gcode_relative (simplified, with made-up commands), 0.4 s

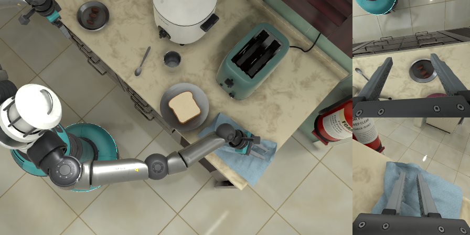R 583 -597 833, 36 -69 -63, -88 -47 1, 23. L 334 266 989, 0 0 -100, 0 100 0, 80. Camera 239 -454 2188, 14 14 -98, 72 -69 1

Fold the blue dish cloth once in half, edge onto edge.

T1 G91 G1 X-2.2 Y1.0 Z-1.4 A0.4 B0.0 C-5.3 S22.8
